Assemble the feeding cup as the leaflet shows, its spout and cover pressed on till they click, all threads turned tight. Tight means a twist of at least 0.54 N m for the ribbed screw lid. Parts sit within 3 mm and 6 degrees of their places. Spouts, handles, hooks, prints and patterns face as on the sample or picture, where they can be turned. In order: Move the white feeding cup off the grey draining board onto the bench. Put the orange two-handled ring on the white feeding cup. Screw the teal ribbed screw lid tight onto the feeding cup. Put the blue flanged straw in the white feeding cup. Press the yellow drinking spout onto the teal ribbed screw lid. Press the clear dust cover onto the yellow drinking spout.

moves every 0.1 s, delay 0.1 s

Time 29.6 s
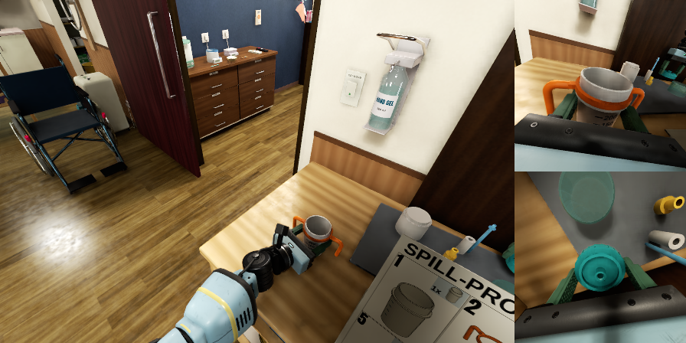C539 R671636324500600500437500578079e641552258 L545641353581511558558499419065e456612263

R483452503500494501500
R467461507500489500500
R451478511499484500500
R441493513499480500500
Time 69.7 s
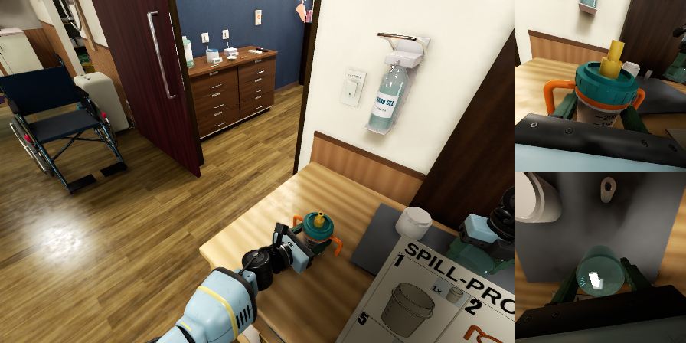C539 R624631324501600500591499458071e643552253 L545641353581511557558499418065e457611263

R449477526
R448478523
R447477522
R447478520
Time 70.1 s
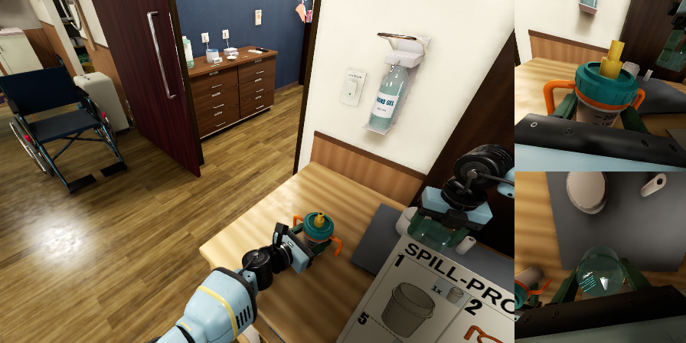C539 R599620337501600500591499458071e636551271 L545641353581511557558499418065e457611263

R446478519
R446478517
R446478515e471492535
R445478513
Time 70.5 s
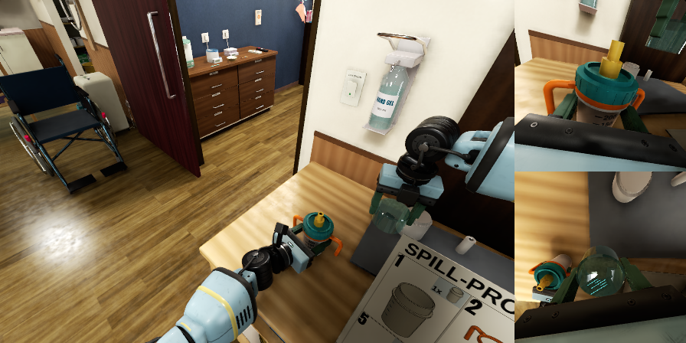C539 R578611343500600500591500458071e628550282 L545641353581511557558500418065e457611263

R444478512
R443479510
R445485509499500500500
R456503508
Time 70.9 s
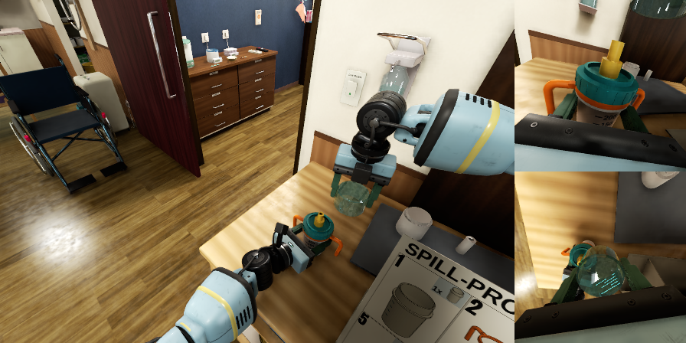C539 R550602349500600500591499458071e609546299 L545641353581511557558500418065e456611263

R470523506
R486537503
R496540501e495514502
R500533500
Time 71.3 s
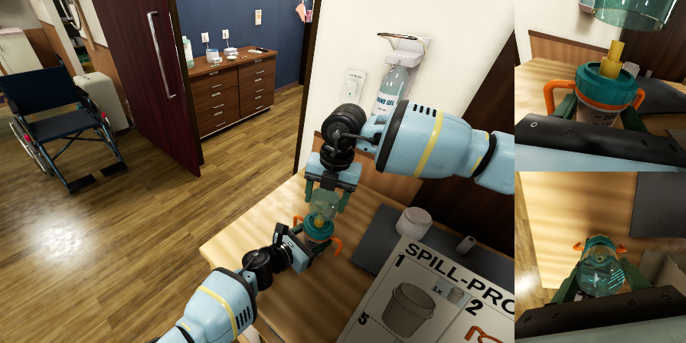C539 R542613350501600499591499458071e602550303 L545641353581511557558499418065e456611263

R501522500
R501512500
hold
hold
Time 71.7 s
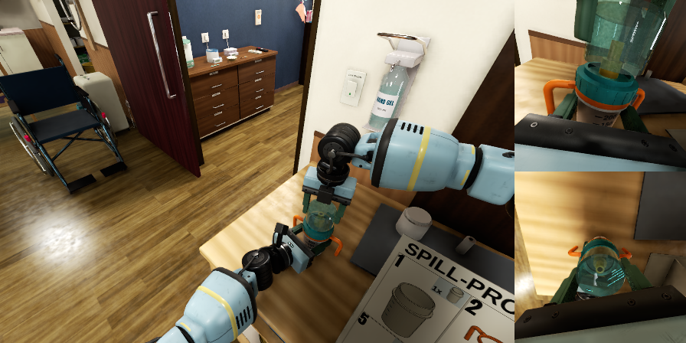C539 R542621351500600500591500458072e601554303 L545641353581511557558500418065e456611263

R500500500500500500496
R500500500500500500490
R500501501
R500503502
R500505501
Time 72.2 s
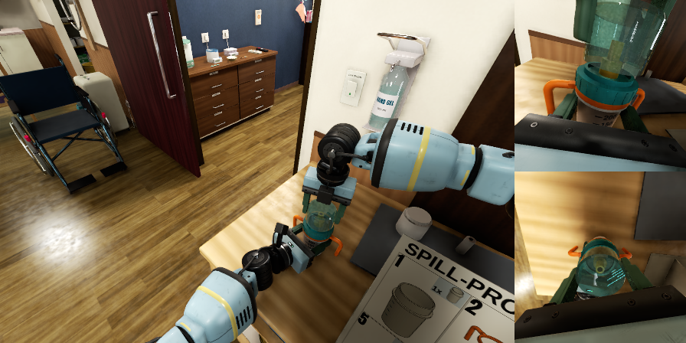C539 R542621351500600500591500458073e601555303 L545641353581511557558500418065e456611263

R500505501
R500505501
R500505500
R500505500
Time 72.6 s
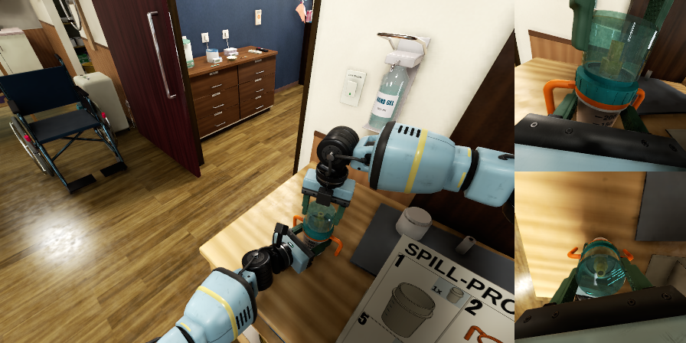C539 R542623351500600499591500458072e601555304 L545641353581511557558499418065e456611263

R500505500
R500506500
R501507500
R501509500
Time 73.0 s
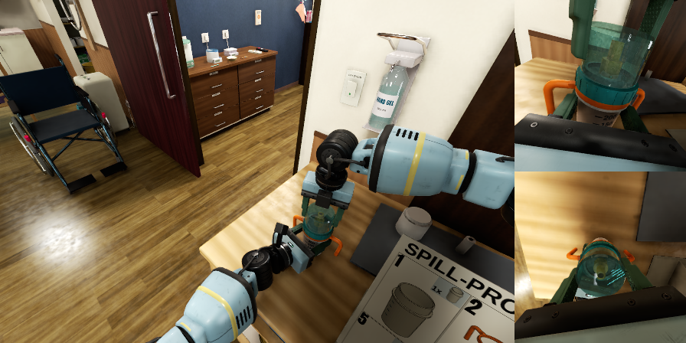C539 R542625351500600500591500458072e601556304 L545641353581511557558499418065e457611263

R501511500
R501513500
R501515500
R501518500
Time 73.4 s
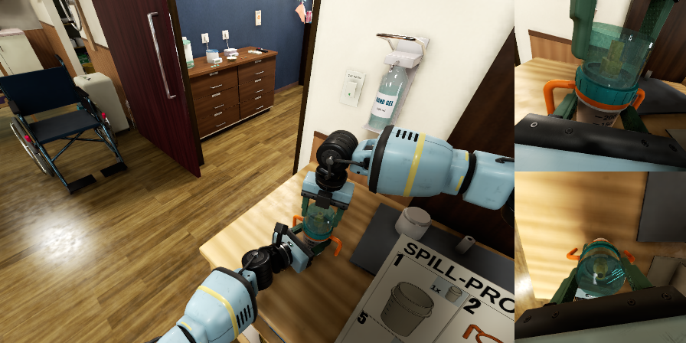C539 R542625352500600501591501458072e601556304 L545641354581511557558499418065e457611264

R501520500
R501522501
R500501501499500500500 L500501502
hold
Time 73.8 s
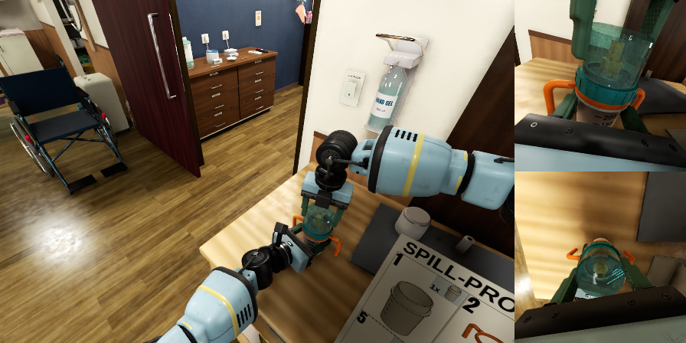C539 R542625352500600501591500458072e601556304 L545641354581511557558499418065e457611264

hold
hold
hold
hold
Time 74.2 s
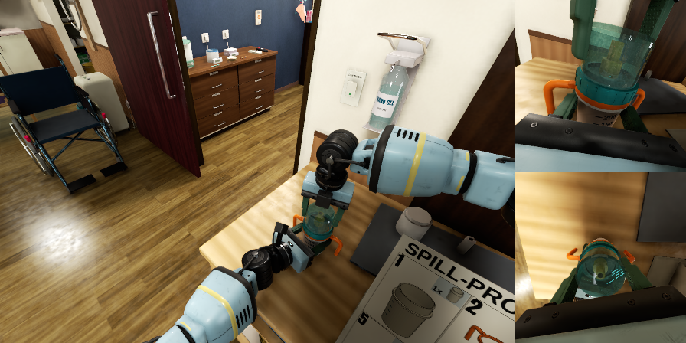C539 R542625351500600501591500458072e601556303 L545641353581511557557499418065e456611263

R500501499
R500500499
hold
hold
L500500500
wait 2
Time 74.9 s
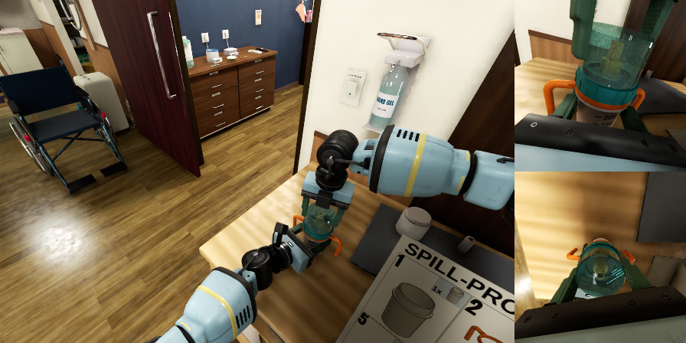C539 R542625351500600501591500458072e601556303 L545641353581511557557499418065e456611263

hold
R500500500499500500515 L500500501500500500519
hold
hold
hold
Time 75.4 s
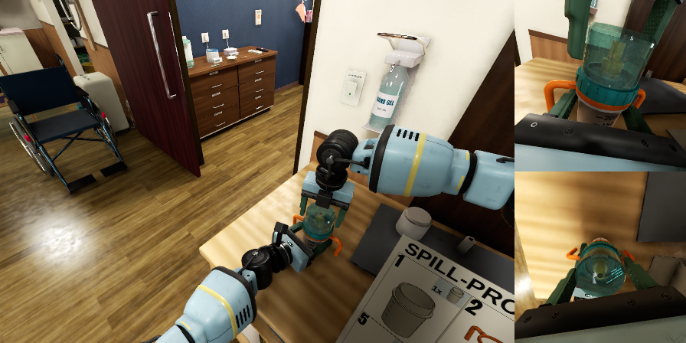C539 R542625351500600500591500458087e601556303 L545641353581511557557499418084e456611263

R501498500 L499501498
R501492499 L494501495
R500483499 L487500491
R499470500 L479498485
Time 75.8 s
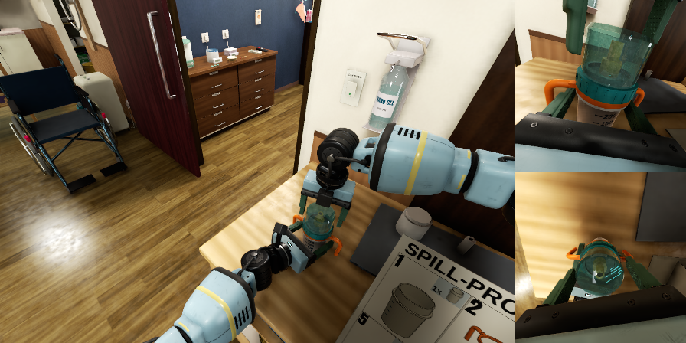C539 R542623351500600500591500458087e601556303 L544641352581511557558499418084e454612263

R500461500 L472497479
R500458499 L468496475
R500463499 L468496475
R500473500 L470496477
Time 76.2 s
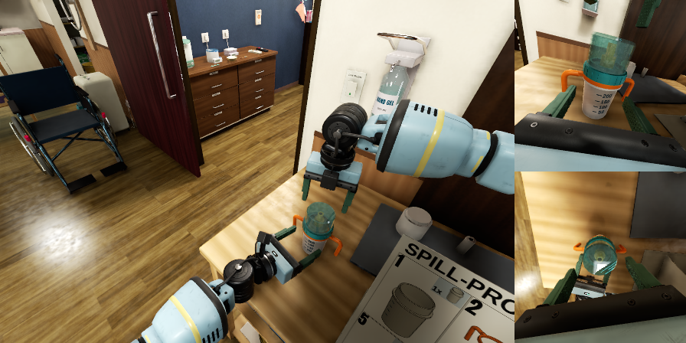C539 R542606351500600500591500458087e602548303 L531639343581511557558500418084e430617258

R500485500 L474497480
R500494500 L481497486
L489498491
hold
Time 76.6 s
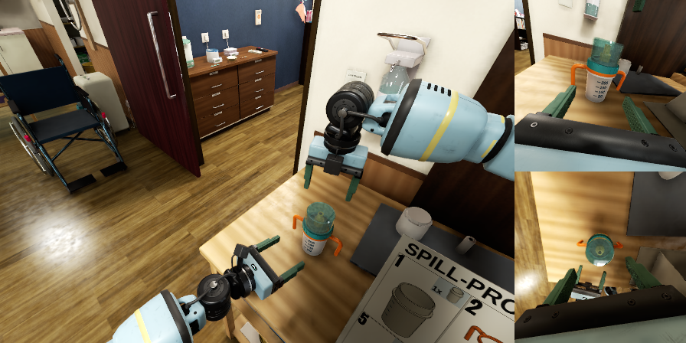C539 R542600351500600500591500458087e602546303 L521638336581511557558500418084e419616255

hold
hold
L500500500
hold
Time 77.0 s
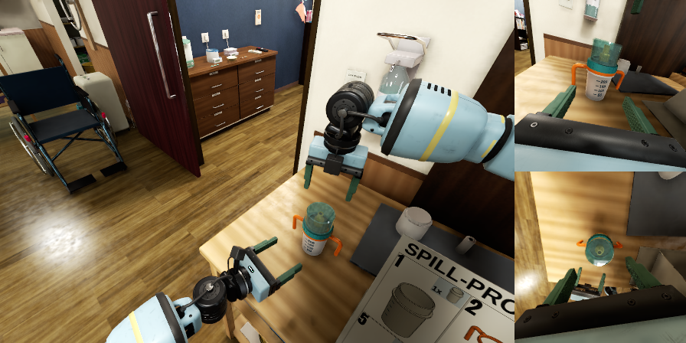C539 R542600351500600500591500458087e602546303 L520638335581511557558500418084e418617254

hold
hold
hold
hold
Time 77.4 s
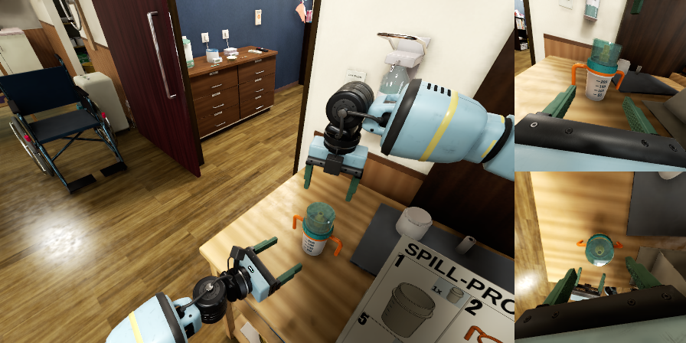C539 R542600351500600500591500458087e602546303 L520638335581511557558500418084e418617254

hold
hold
hold
hold
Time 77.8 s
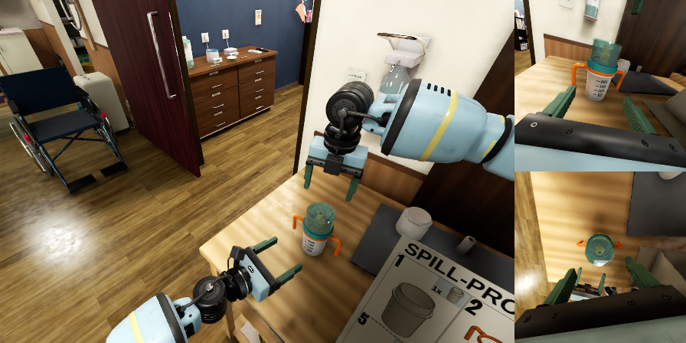C539 R542600351500600500591500458087e602546303 L520638335581511557558500418084e418617254

done
